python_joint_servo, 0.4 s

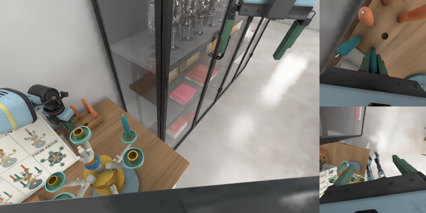R joints 138 46 -96 100 -64 104 -105, 430 -240 502, 0 -1 -100, -33 -94 1, 110. L joints 83 46 -88 68 -100 72 4, 541 388 88, 0 1 -100, -32 -95 -1, 18. Torso joints 487. Base. Camera 131 -6 667, 65 -5 -75, -8 -100 0
right.servo_j([2.411, 0.797, -1.676, 1.744, -1.116, 1.813, -1.827])
right.gripper.move(0.110)
left.servo_j([1.449, 0.810, -1.535, 1.191, -1.739, 1.261, 0.078])
left.gripper.move(0.018)
torso.move(0.487)
base.move(0.000, 0.000, 0.000)

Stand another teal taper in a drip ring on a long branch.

left.servo_j([1.507, 0.849, -1.518, 1.277, -1.731, 1.337, 0.115])
left.gripper.move(0.013)
